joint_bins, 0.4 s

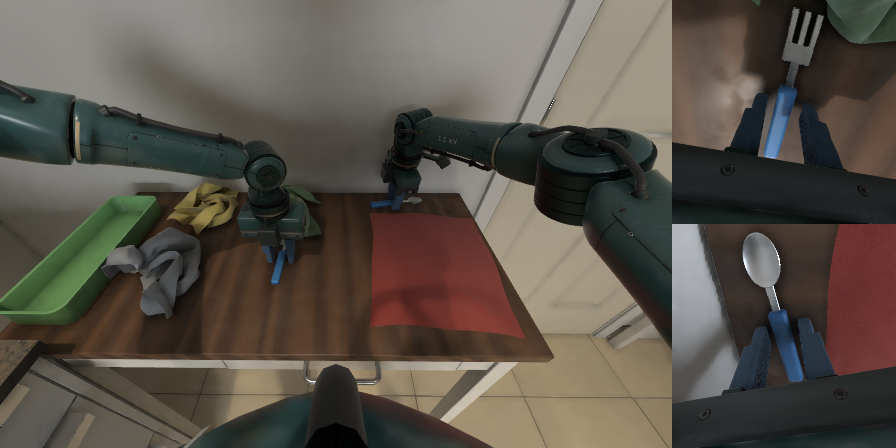R joints 93 11 -112 40 -74 69 -72, 664 -149 866, 16 2 -99, -97 -16 -16, 28. L joints 109 25 -124 96 106 -63 60, 473 113 866, 1 0 -100, -4 -100 0, 31. Torso joints 343. Base. Head 0 42. Camera 113 0 1278, 74 0 -67, 0 -100 0

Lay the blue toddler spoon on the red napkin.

128 128 128 129 128 128 128 54 128 128 128 128 128 128 128 54 128 128 128 128 128 128
